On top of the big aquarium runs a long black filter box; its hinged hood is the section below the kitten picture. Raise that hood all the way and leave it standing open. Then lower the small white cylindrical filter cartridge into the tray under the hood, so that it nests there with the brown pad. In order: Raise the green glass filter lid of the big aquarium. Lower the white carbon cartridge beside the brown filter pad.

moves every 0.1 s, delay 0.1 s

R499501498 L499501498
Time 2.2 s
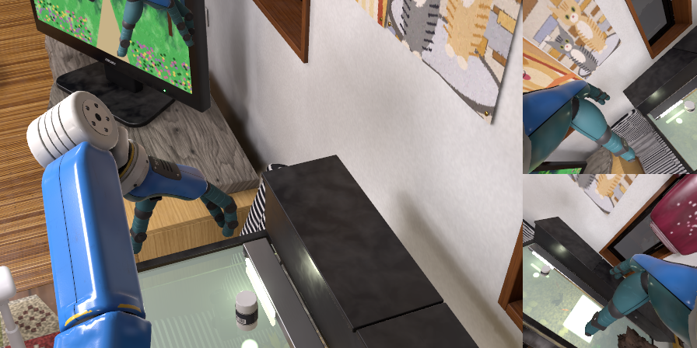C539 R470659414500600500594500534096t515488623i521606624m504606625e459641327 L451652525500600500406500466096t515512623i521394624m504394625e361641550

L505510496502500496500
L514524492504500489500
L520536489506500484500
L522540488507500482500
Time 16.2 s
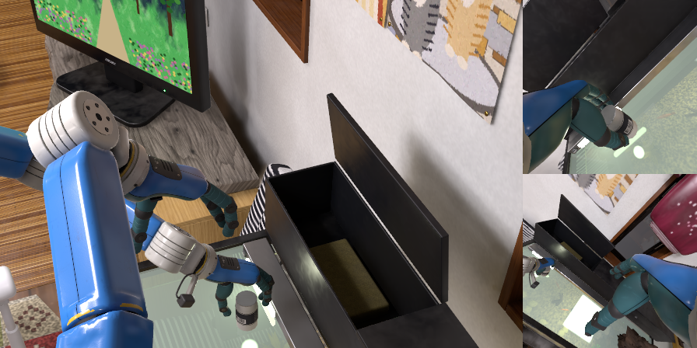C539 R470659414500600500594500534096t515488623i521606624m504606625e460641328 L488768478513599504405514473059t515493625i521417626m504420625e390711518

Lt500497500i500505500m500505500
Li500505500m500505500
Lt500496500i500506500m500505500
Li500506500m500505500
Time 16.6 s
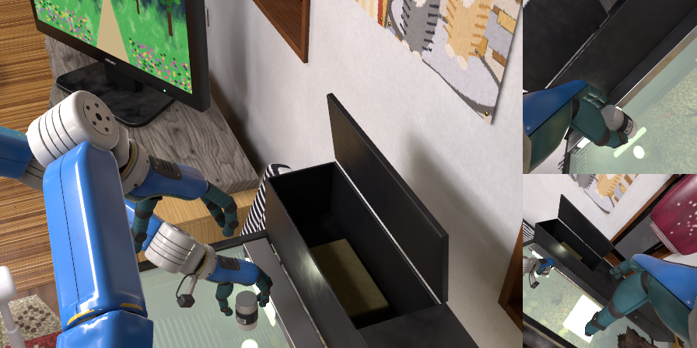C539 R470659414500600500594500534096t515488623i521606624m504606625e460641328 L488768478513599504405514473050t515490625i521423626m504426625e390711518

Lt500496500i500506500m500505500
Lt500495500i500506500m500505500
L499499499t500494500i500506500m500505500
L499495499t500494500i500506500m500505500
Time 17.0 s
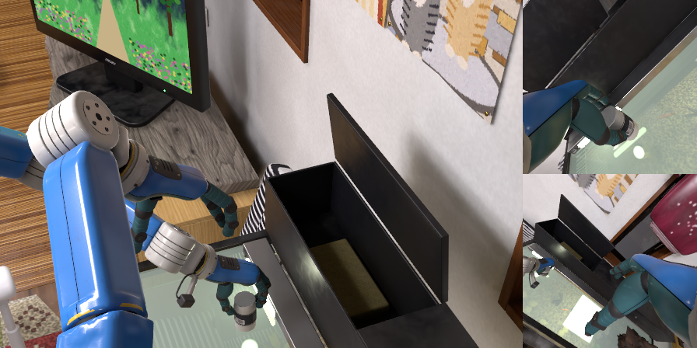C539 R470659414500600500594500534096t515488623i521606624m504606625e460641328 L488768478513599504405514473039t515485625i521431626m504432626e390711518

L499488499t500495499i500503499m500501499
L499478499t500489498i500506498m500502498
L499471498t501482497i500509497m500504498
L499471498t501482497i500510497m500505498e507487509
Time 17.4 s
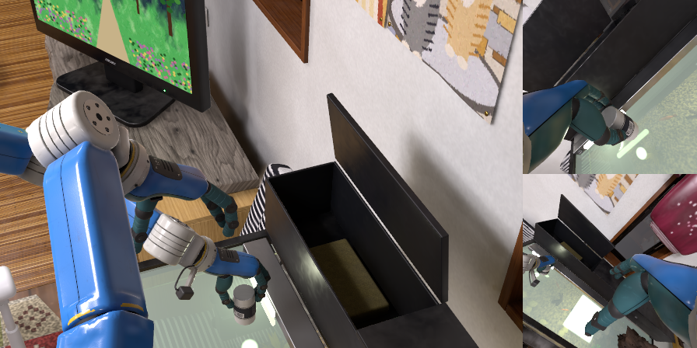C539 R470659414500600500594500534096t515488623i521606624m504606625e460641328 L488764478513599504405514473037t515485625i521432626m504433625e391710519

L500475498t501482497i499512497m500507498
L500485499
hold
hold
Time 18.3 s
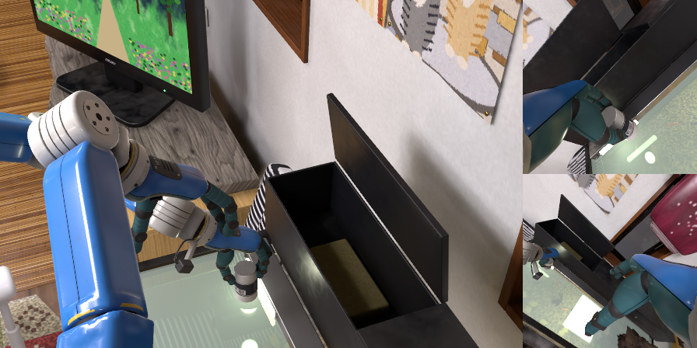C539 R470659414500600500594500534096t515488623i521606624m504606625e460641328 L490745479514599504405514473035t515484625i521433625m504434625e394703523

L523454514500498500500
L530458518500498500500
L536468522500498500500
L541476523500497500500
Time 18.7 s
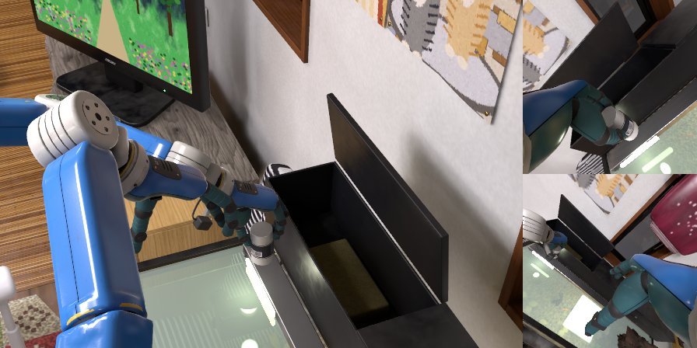C539 R470659414500600500594500534096t515488623i521606624m504606625e460641328 L499726485513599504406514470035t515484625i521433625m504434625e401693525

L545485524
L546494523500498500500
L545510521
L540525517501499499500
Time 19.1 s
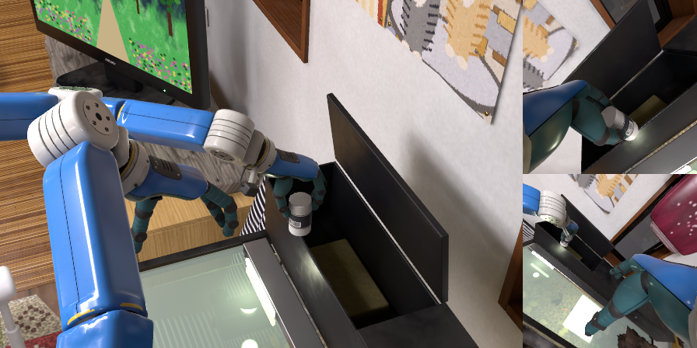C539 R470659414500600500594500534096t515488623i521606624m504606625e460641328 L517719496512599504406513467035t515484625i521433625m504434625e412685519

L529540512
L519548507
L509553503
L504552501
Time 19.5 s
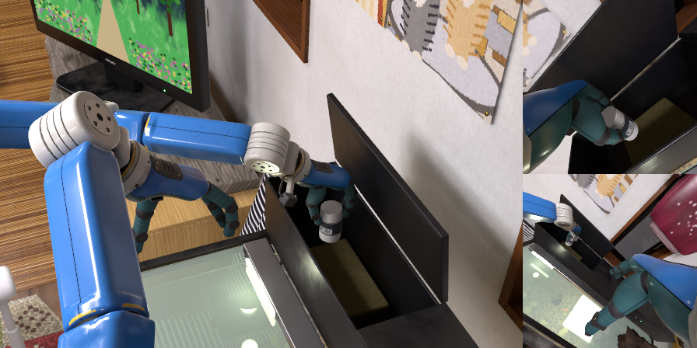C539 R471659414500600500594500534096t515488623i521606624m504606625e460641328 L531733501512599504407513466035t515484625i521433625m504434625e419685507

L500545500
L499535499
L498525498
L498517498
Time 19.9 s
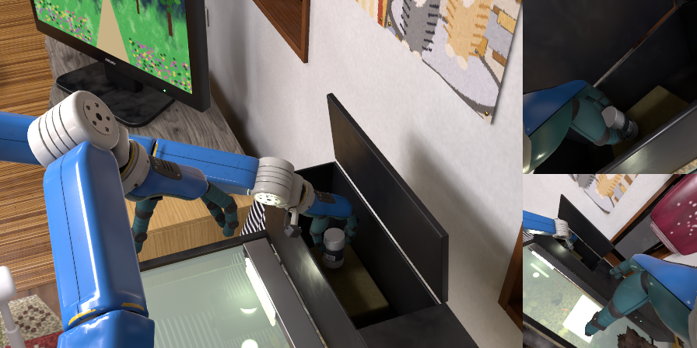C539 R470659414500600500594500534096t515488623i521606624m504606625e460641328 L533750502512599504407513466035t515484625i521433625m504434625e422690498

L498509498
hold
hold
L497502498
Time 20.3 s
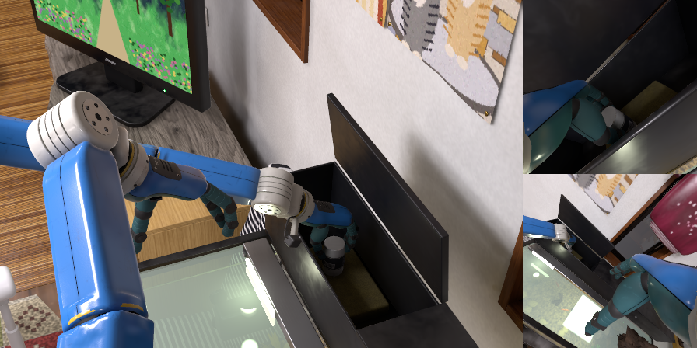C539 R470659414500600500594500534096t515488623i521606624m504606625e460641328 L533756502513599505407514467035t515484625i521433625m504434625e423690494

hold
hold
L498501498t501491499i500506499m500503500
Lt500501500i500501500m500501500
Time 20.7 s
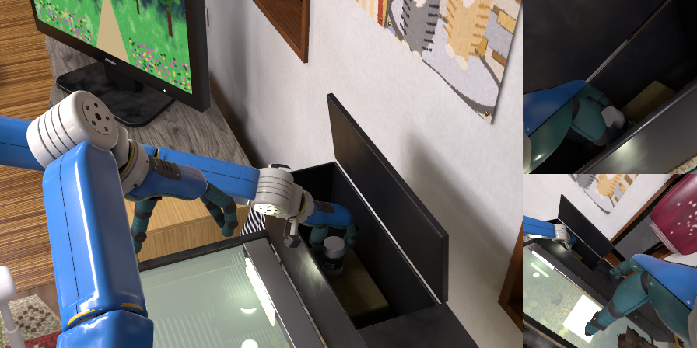C539 R470659414500600500594500534096t515488623i521606624m504606625e460641328 L533756502513599505407514467035t515484625i521433626m504434625e423690495

L498500498t500502500i500498500m500498500
Lt500504500i500496500m500496500
L497499499t500509500i500486500m500486500
L497495498t500511499i500483499m500483499
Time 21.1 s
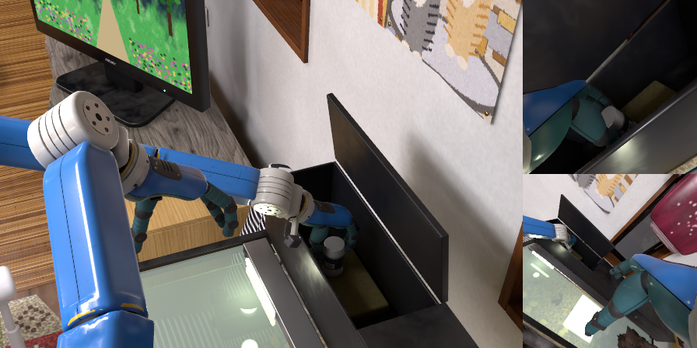C539 R470659414500600500594500534096t515488623i521606624m504606625e460641328 L533756502513599505407514466042t515487625i521430626m504431626e423690494

L497483498t500505500i500488500m500487500e499493511
L497471498t500499500m500494500e498490518
L494460498t500496500
L490455495i500501500
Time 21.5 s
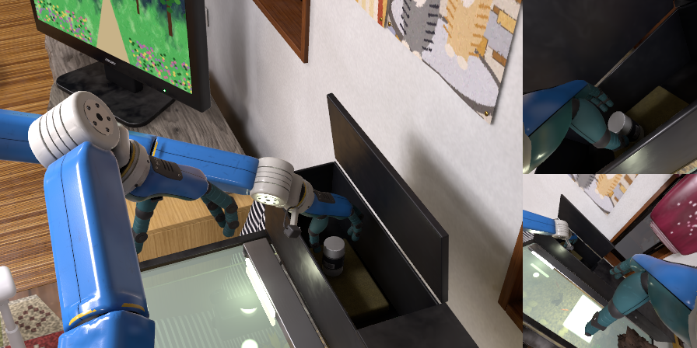C539 R470659414500600500594500534096t515488623i521606624m504606625e460641328 L533747502513599505407514466063t515493624i521415626m504416625e421689500

L483454493
L476456490
L468463487
L462470484
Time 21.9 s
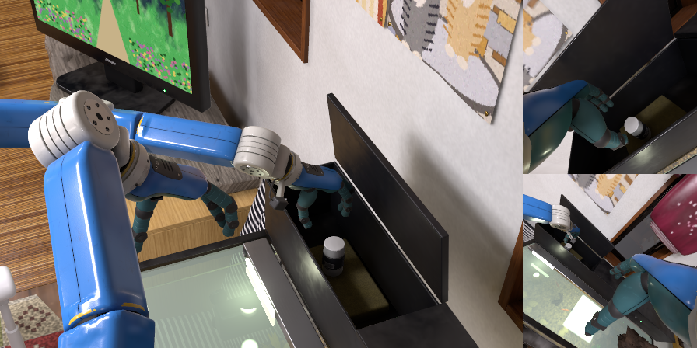C539 R470659414500600500594500534096t515488623i521606624m504606625e460641328 L525729500514599505407514466060t515491624i521416626m504416625e416687512

L457476482e480499524
L455481482e480499522
L454485481
L454488481
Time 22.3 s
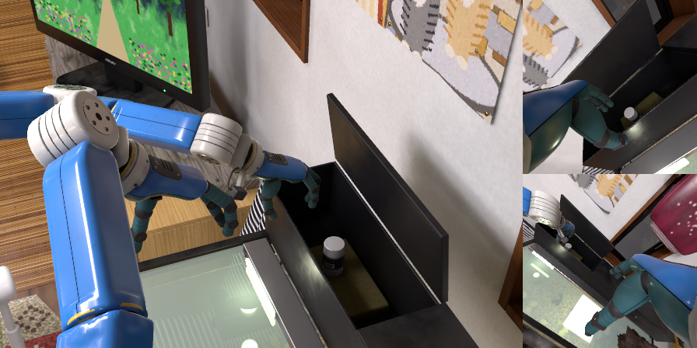C539 R470659414500600500594500534096t515488623i521606624m504606625e460641328 L508719493514599505407515466060t515491624i521416626m504416625e407687523

L456491482
L461494484
L476498489
hold
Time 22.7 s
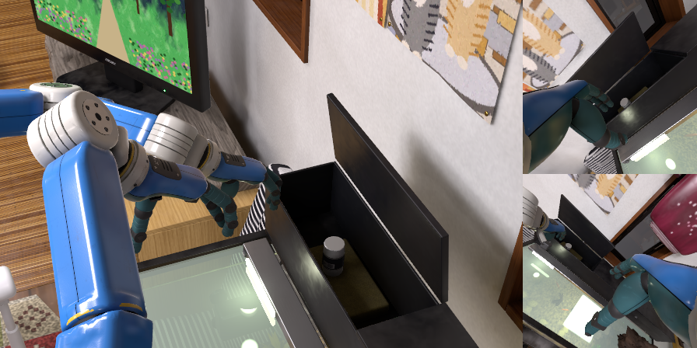C539 R470659414500600500594500534096t515488623i521606624m504606625e460641328 L491715487514599505407515467060t515491624i521416626m504416625e399689529

hold
hold
hold
hold
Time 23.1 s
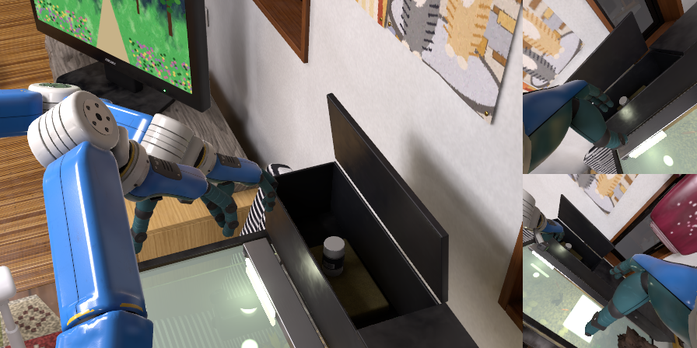C539 R470659414500600500594500534096t515488623i521606624m504606625e460641328 L490715487513599505407514466060t515491624i521416626m504416625e398690529

hold
L498500498
hold
hold
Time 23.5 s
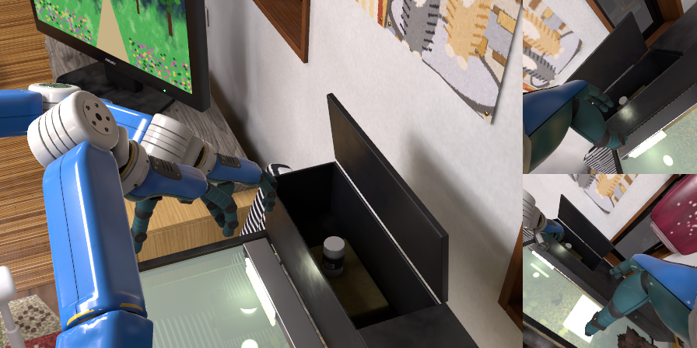C539 R470659414500600500594500534096t515488623i521606624m504606625e460641328 L490715487513599505407514466060t515491624i521416626m504416625e398690529

hold
hold
hold
L499500498
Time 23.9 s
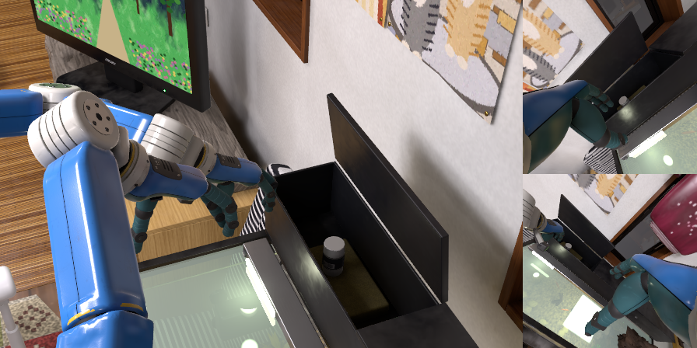C539 R470659414500600500594500534096t515488623i521606624m504606625e460641328 L490715487513599505407514466060t515491624i521416626m504416625e398690529

hold
hold
hold
hold
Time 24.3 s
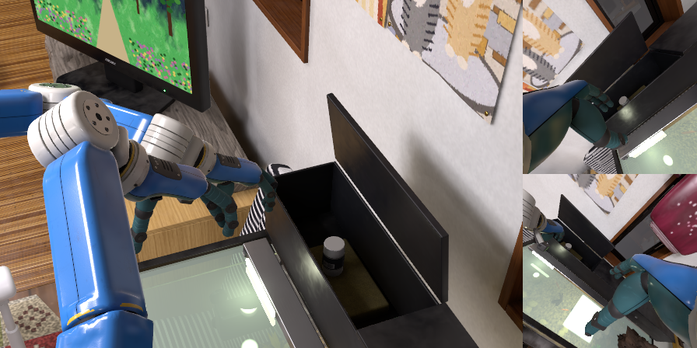C539 R470659414500600500594500534096t515488623i521606624m504606625e460641328 L490715487513599505407514466060t515491624i521416626m504416625e398690529

done
